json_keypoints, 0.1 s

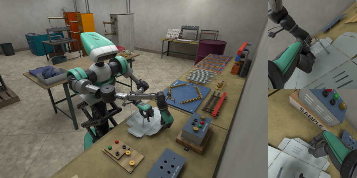R 663 44 30, -34 -1 -94, 94 5 -34, 5, tips 15 33 124, 24 53 126, 6 53 125, -10 40 66, -21 39 59. L 555 21 25, 50 -2 -86, -86 5 -50, 0, tips 21 -44 80, 18 -47 124, 6 -44 75, -10 -40 66, -22 -39 60. Base. Camera 1019 -651 721, -59 65 -48, 75 66 -1
{"right": {"points": [703.8, 45.9, 143.0, 651.2, 43.6, 34.5, 674.9, 45.0, 25.9], "thumb": [15.2, 33.2, 124.5], "index": [24.4, 53.5, 126.4], "middle": [6.3, 53.3, 125.5], "ring": [-9.9, 40.1, 66.1], "little": [-21.4, 39.4, 59.3]}, "left": {"points": [494.8, 23.1, 129.0, 546.4, 21.2, 20.2, 563.7, 20.2, 30.3], "thumb": [21.3, -44.0, 80.3], "index": [17.7, -47.4, 124.4], "middle": [6.4, -43.7, 74.6], "ring": [-10.2, -40.1, 66.5], "little": [-22.1, -38.7, 59.7]}, "base": [0.0, 0.0, 0.000]}

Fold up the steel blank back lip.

{"right": {"points": [703.4, 46.0, 142.7, 653.2, 43.8, 33.2, 672.0, 44.9, 26.4], "thumb": [19.2, 68.1, 108.5], "index": [19.4, 34.5, 117.4], "middle": [5.3, 40.3, 116.5], "ring": [-9.9, 40.0, 63.1], "little": [-21.4, 39.4, 57.3]}, "left": {"points": [494.6, 23.1, 128.8, 546.3, 21.2, 20.1, 563.5, 20.2, 30.1], "thumb": [21.3, -44.2, 80.3], "index": [17.7, -47.6, 124.7], "middle": [6.4, -43.7, 74.5], "ring": [-10.8, -40.1, 67.0], "little": [-22.0, -38.7, 59.7]}, "base": [0.0, 0.1, 0.000]}
